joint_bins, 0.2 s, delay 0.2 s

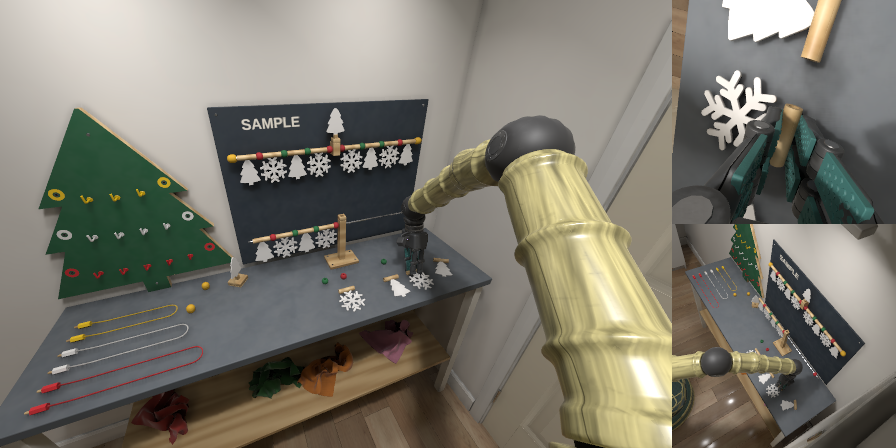R joints 119 16 7 71 -22 -62 79, 861 -377 26, -22 -6 -97, 94 25 -23, 15. Torso joints 559. Base. Head -6 30. Camera 141 -10 652, 86 -9 -50, -10 -99 0

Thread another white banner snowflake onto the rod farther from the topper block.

133 128 127 129 129 124 127 21 128 128 128 128 128 128
